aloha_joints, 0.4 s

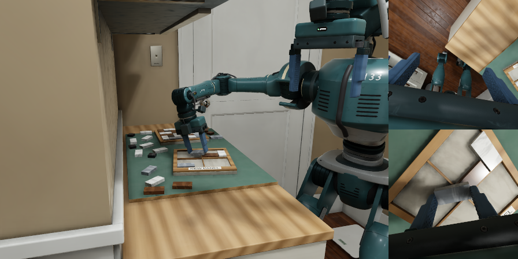R joints 71 81 -74 101 -81 95 -2, 364 -414 54, -20 17 -96, -35 91 23, 58. L joints 133 18 -111 72 -50 98 -131, 480 96 335, 0 0 -100, 0 -100 0, 110. Torso joints 353. Base. Camera 1024 361 398, -62 -74 -25, -77 64 -1
[2.322, 0.318, -1.937, 1.252, -0.874, 1.715, -2.289, 1.00, 1.237, 1.406, -1.299, 1.760, -1.406, 1.662, -0.034, 0.53, 0.353, 0.000, 0.000, 0.000]

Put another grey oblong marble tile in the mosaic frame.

[2.322, 0.318, -1.937, 1.252, -0.874, 1.715, -2.289, 1.00, 1.279, 1.434, -1.255, 1.880, -1.450, 1.686, -0.040, 0.47, 0.353, 0.000, 0.000, 0.000]
